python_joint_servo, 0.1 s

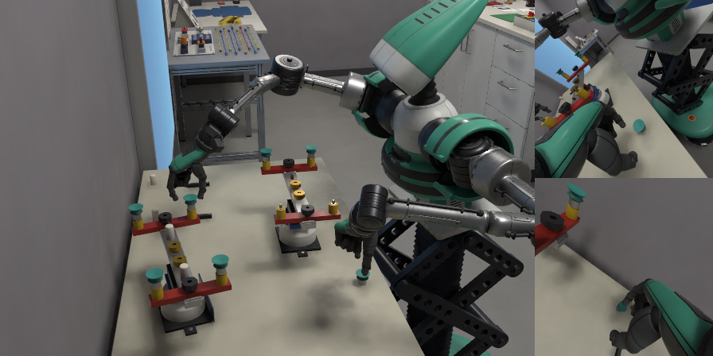R joints 119 26 -107 80 73 -68 69, 662 -95 116, 0 -1 -100, 99 -17 0, 30, tips 16 15 124, 15 78 125, 6 43 74, -10 40 66, -22 39 60. L joints 81 93 -67 123 128 -79 -71, 343 272 87, 0 0 -100, 16 99 0, 29, tips 15 -16 124, 15 -77 125, 7 -43 74, -10 -40 66, -21 -39 59. Torso joints 196. Base. Camera 788 1196 786, -23 -87 -44, -96 27 -3
right.servo_j([2.070, 0.457, -1.875, 1.394, 1.278, -1.187, 1.196])
right.gripper.move(0.030)
right.move_thumb(0.016, 0.015, 0.124)
right.move_index(0.015, 0.078, 0.125)
right.move_middle(0.006, 0.043, 0.074)
right.move_ring(-0.010, 0.040, 0.066)
right.move_little(-0.022, 0.039, 0.060)
left.servo_j([1.417, 1.623, -1.170, 2.151, 2.230, -1.387, -1.244])
left.gripper.move(0.029)
left.move_thumb(0.015, -0.016, 0.124)
left.move_index(0.015, -0.077, 0.125)
left.move_middle(0.007, -0.043, 0.074)
left.move_ring(-0.010, -0.040, 0.066)
left.move_little(-0.021, -0.039, 0.059)
torso.move(0.196)
base.move(0.000, 0.000, 0.000)

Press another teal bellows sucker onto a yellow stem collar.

right.servo_j([1.997, 0.444, -1.869, 1.230, 1.273, -1.105, 1.075])
right.gripper.move(0.031)
right.move_little(-0.021, 0.039, 0.060)
left.servo_j([1.416, 1.623, -1.171, 2.150, 2.230, -1.387, -1.245])
left.move_thumb(0.016, -0.016, 0.124)
left.move_little(-0.021, -0.040, 0.059)
